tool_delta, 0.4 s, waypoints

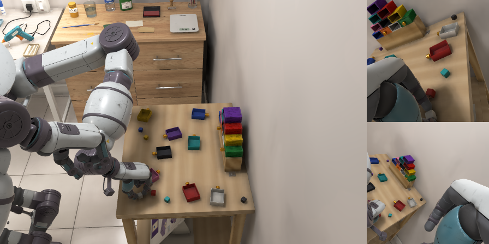R -222 626 506, 0 100 1, 89 0 46, 11, tips 21 35 153, 23 80 154, 9 54 92. L -159 1010 707, 0 100 0, -85 0 -53, 5, tips 21 -40 153, 24 -77 155, 9 -54 93. Base. Camera 1834, 0 69 72, 100 1 0

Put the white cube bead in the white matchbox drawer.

R500500500501500498501t500500500i500500500m500500500 L500500500500500500495t501495499i501506499m500500493 B500500500
